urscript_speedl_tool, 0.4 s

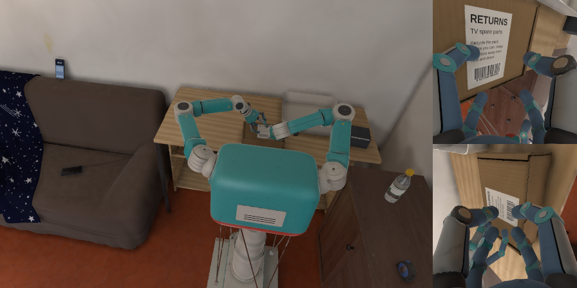R 336 991 1129, 10 70 71, -77 51 -39, 26, tips 0 -19 123, 20 0 123, 0 20 123, -20 0 123. L 278 1023 1231, 69 72 3, 48 -49 72, 65, tips 0 36 123, 46 0 123, 0 -42 123, -36 0 123. Base. Camera 1155, 2 69 72, 100 -2 0

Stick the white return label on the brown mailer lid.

speedl(in_tool([-0.001, 0.001, 0.001, 0.00, 0.00, 0.00]), a=5) # right
rq_move(203) # right
set_thumb([0.000, 0.000, 0.000]) # right
set_index([0.000, 0.000, 0.000]) # right
set_middle([0.000, 0.000, 0.000]) # right
set_ring([0.000, 0.000, 0.000]) # right
speedl(in_tool([0.034, 0.018, -0.163, 0.00, 0.00, 0.00]), a=5) # left
rq_move(133) # left
set_thumb([0.000, 0.000, 0.000]) # left
set_index([-0.011, 0.000, -0.001]) # left
set_middle([0.000, 0.003, 0.000]) # left
set_ring([0.000, 0.000, 0.000]) # left
set_base([0.000, 0.000, 0.000])
